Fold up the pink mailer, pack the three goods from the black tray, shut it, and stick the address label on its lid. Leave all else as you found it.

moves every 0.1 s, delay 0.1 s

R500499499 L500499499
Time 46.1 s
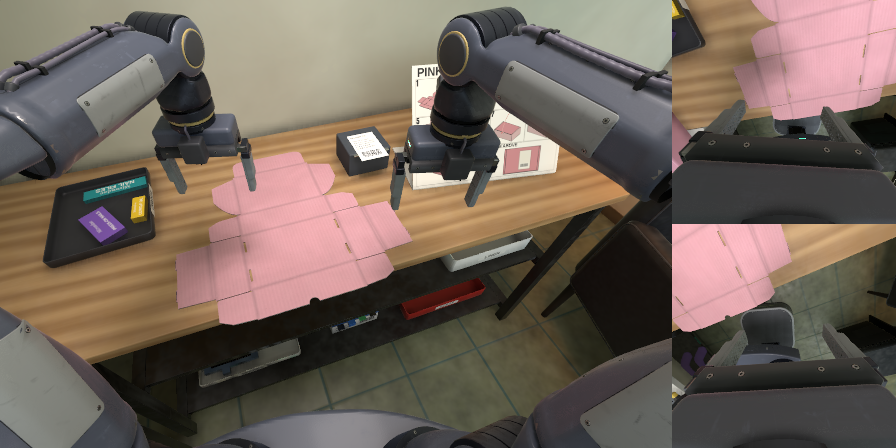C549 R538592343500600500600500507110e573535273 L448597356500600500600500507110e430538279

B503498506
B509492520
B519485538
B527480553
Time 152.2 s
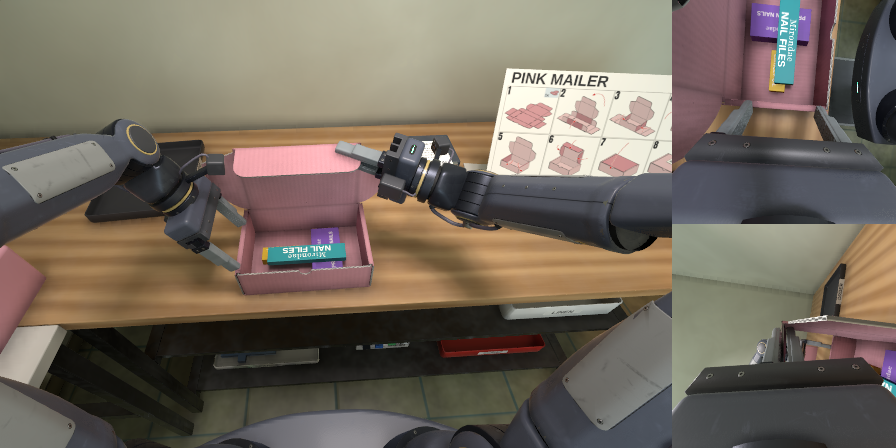C549 R500581363408488537499596529008e575539285 L456616341545589504509500400090e425535266

R500502502508500502500
hold
R500501501500500500500
hold
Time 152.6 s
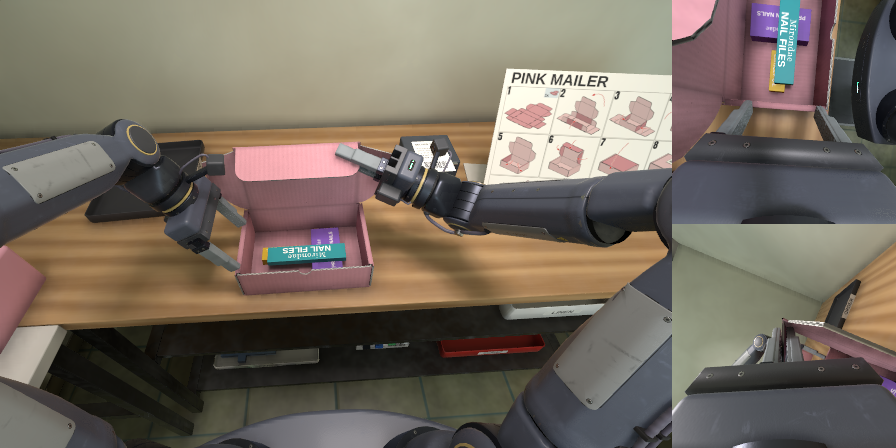C549 R500581363408479534496589546007e576541290 L456617341545589504509500400090e425535266

R500500500500500500500 L500500500500500500500
hold
hold
hold
hold
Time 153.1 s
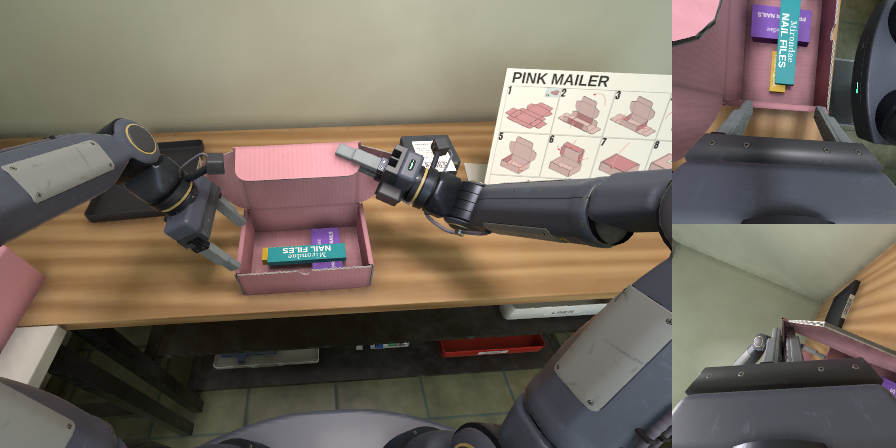C549 R500581363408479534497589546007e576541289 L456616341546589504509500400090e425535265

R500500501 L499505498500500502500
R501500502497500501517 L498509498
R501499502488500500500 L498510497500501502500
R503497501478500499500
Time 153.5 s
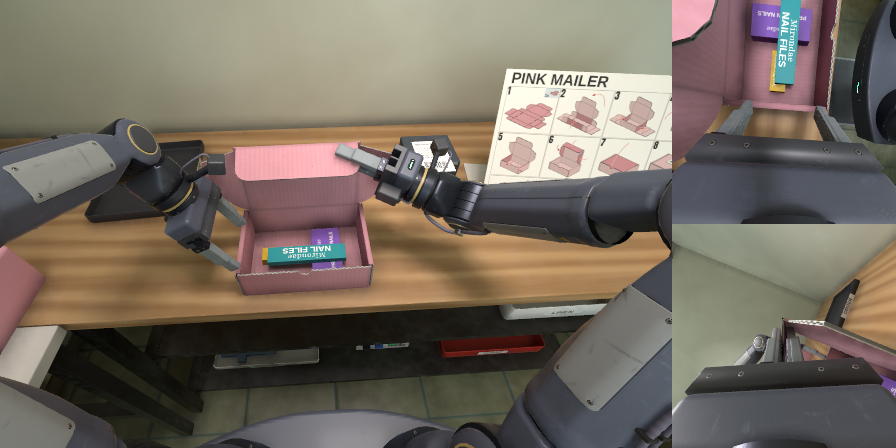C549 R500581363408480535496590543007e576541290 L456617341545589504509500400089e425535266

R513496500478499499500
R525497501483500499500
R538499503492500500500
R544500503502500500535
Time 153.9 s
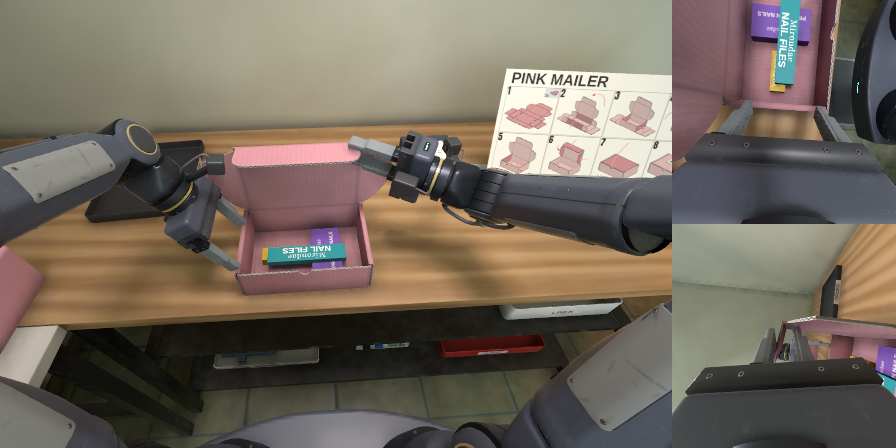C549 R507580364408492539498599517025e577538282 L456616341545589504509500400089e425535266

R547502504515500501500
R543503504524500502500
R527502503519500502500
R510500501
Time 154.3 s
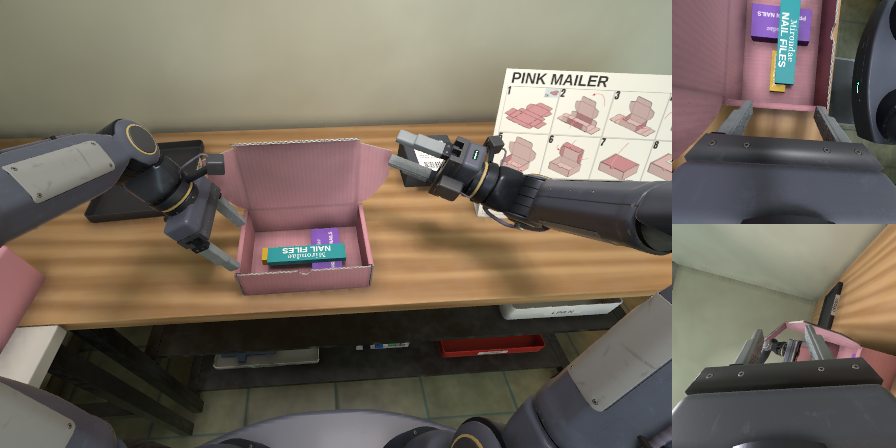C549 R525582366408482536497593538060e580541284 L456616341545589504509500400089e424535266

hold
hold
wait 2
R512504506514494487500
R524509515528488474500
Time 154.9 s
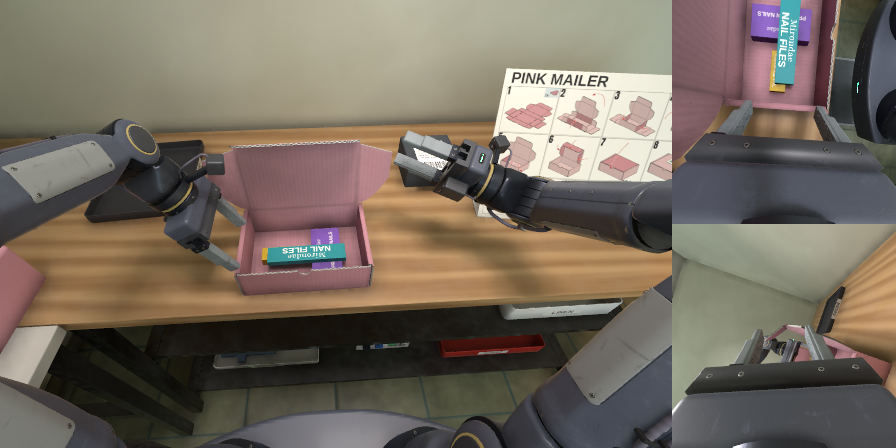C549 R526581366409480535496591540060e581542286 L456616341545589504509500400089e425535266

R522517524534486469500
R507522527534486469500
R493526528535486468500
R486526525534486468500
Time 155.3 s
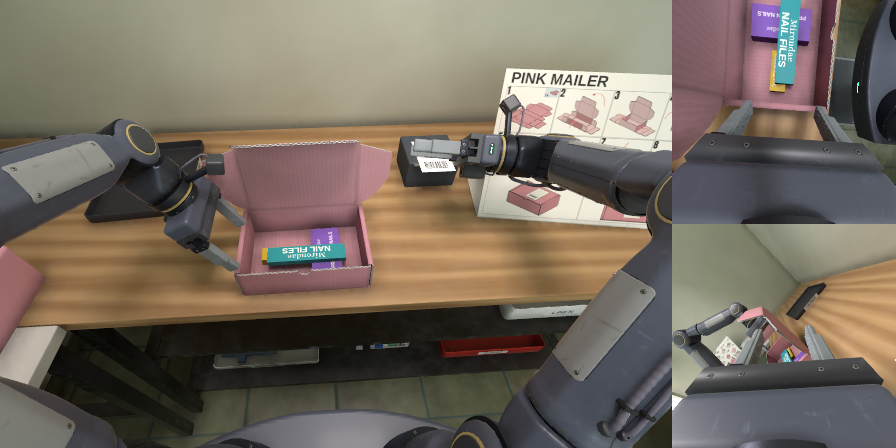C549 R533588375401508514516562577060e581547297 L455616341545589504509500400089e424535265

R479528516535486468500
R476528505533487470500
R481518492521492481500
R489506483508497492500
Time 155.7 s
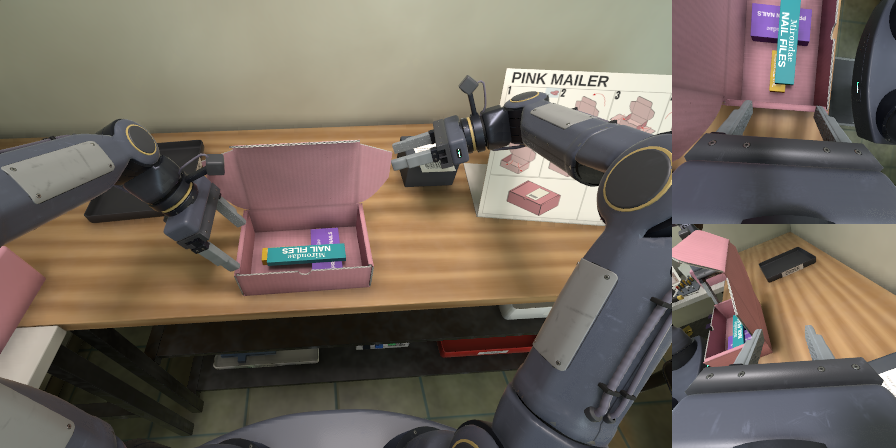C549 R526600382411545508514510598060e575548303 L456616340545589504509500400089e424535265

R494500478
R493498476
R489499477500498501500
R483499479500496501500
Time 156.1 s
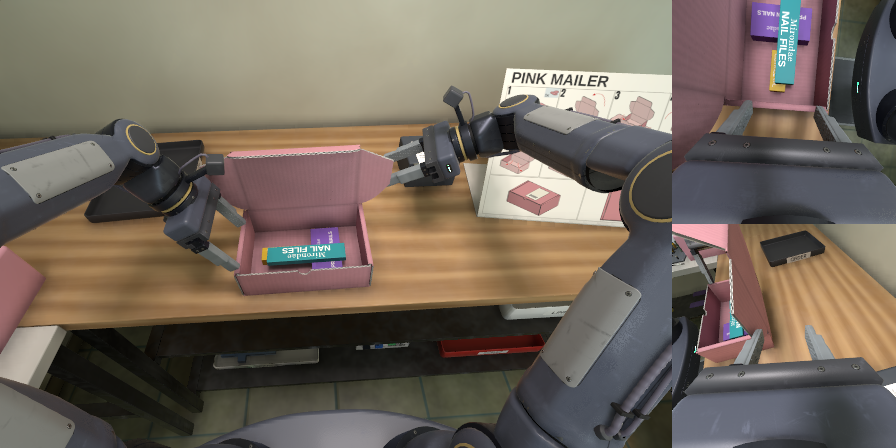C549 R523601374414550510512502599059e575543295 L455616340545589504509500400089e424535265

R478499482500493500500
R473499484499491500500e491499504
R471500487499490500500
R471500490500490501500
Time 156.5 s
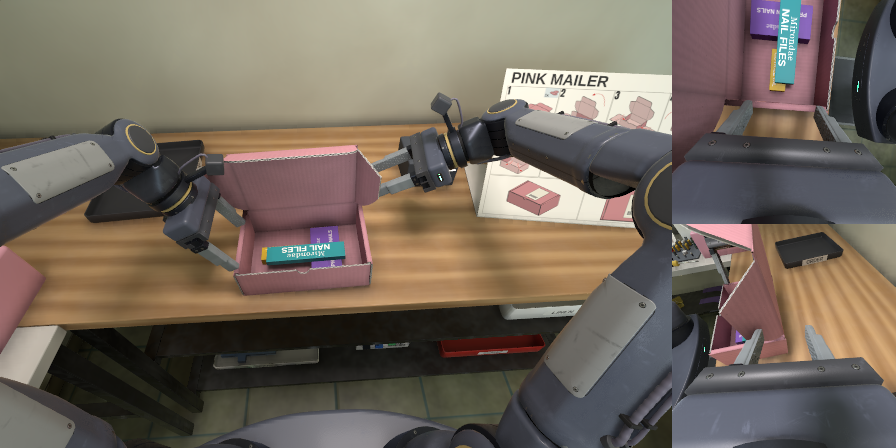C549 R515601367413550502503502600060e573542294 L455616341545589504509500400089e424535266

R472499497500492501500
R475499504500495500500
R479499506500498500500
R484499503
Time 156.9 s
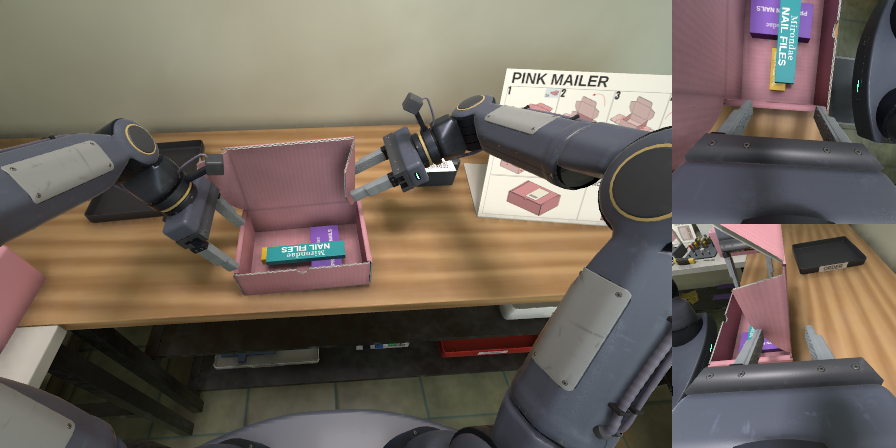C549 R505601365414550492492502600060e570544299 L455616341545589504509500400089e425535265

R490499501
R496499500500500500460
R499500500500500500460
R500500499500500500460
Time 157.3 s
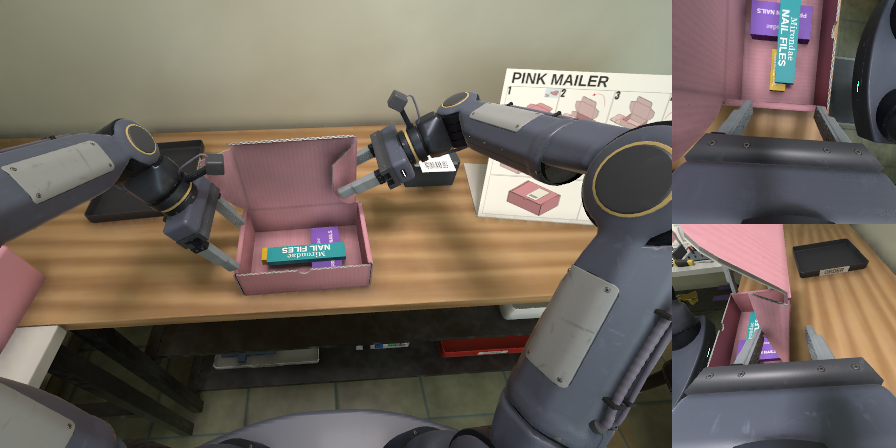C549 R500601366414550491491502600060e568544300 L455616341545589504509500400089e425535266

hold
R500499500500501500461
hold
hold
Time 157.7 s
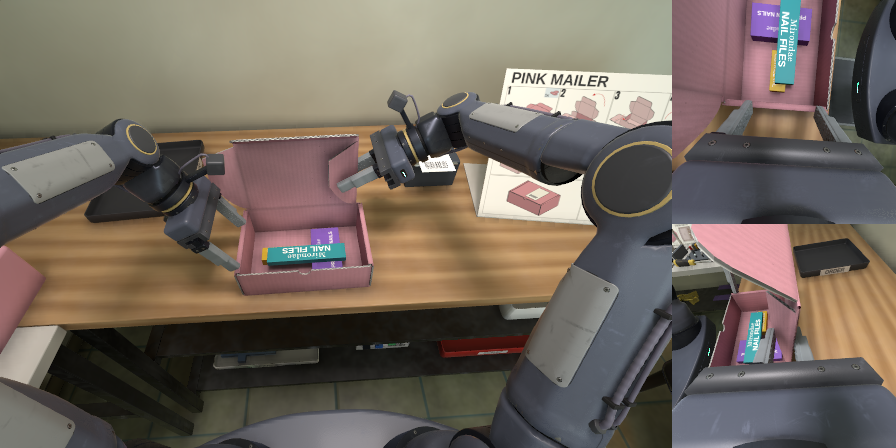C549 R500601366414550491491502600020e568544300 L456616341545589504509500400089e425535266

hold
R500500499500500500540
R500500499500500500540
R500500499500501500540
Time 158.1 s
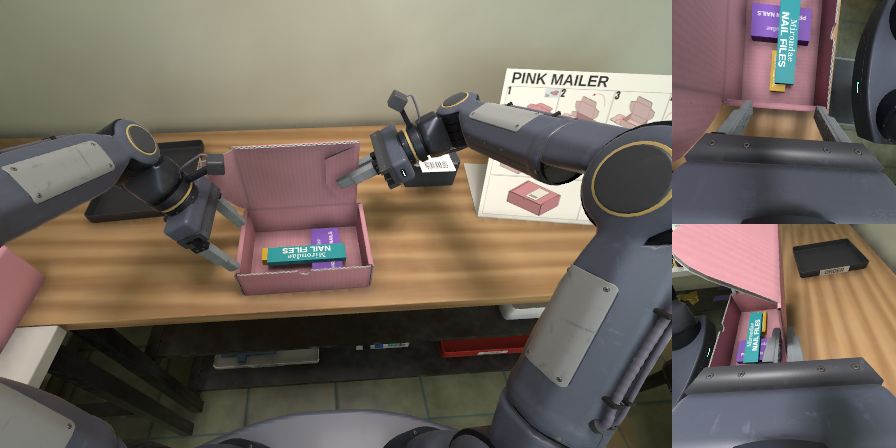C549 R501601366414550491491502600008e568544300 L456616341545589504509500400089e425535266

R499499499500501500540
R499499499500501500534
hold
hold
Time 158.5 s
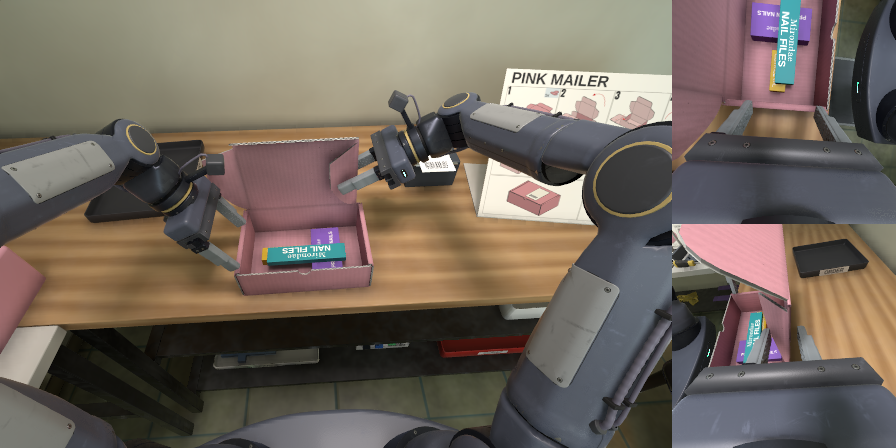C549 R501601366413549491491502600045e568544300 L456616341545589504509500400089e425535266

hold
R501500499500500500510
R509500497
R519500494
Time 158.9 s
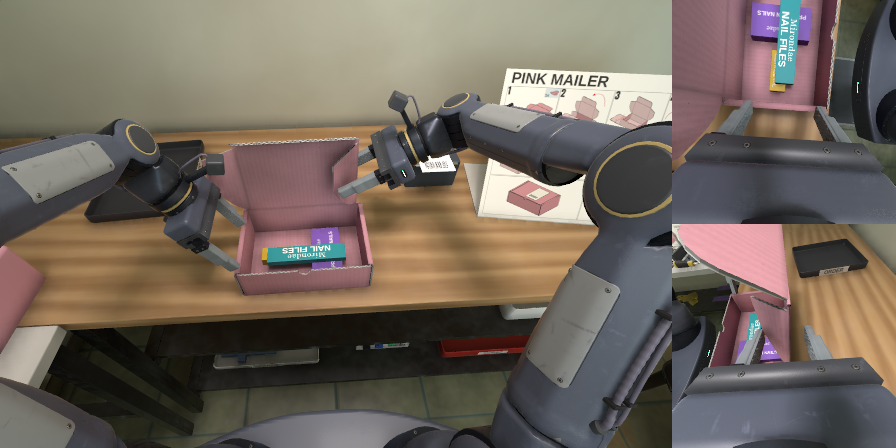C549 R501601366413549491491502600060e568544300 L456616341545589504509500400089e425535265

R526499495
R528498498
R533492504
R534487508
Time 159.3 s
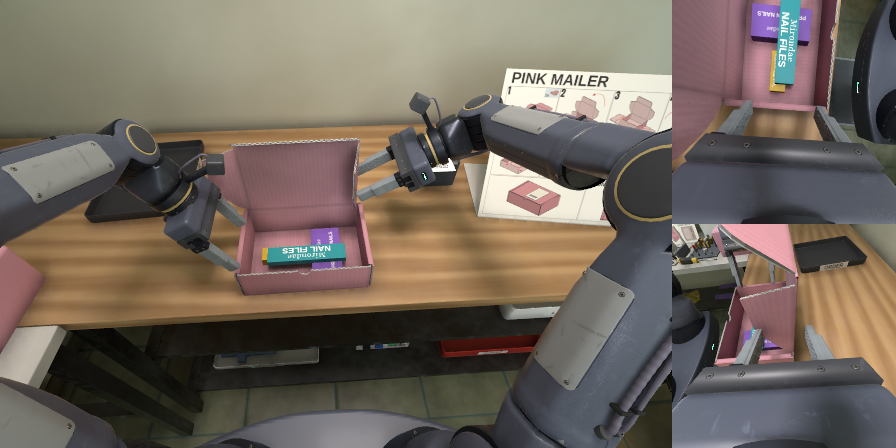C549 R510601365413549492492502600060e572544298 L456616341545589504509500400089e425535266

R524490506
hold
hold
R498499499
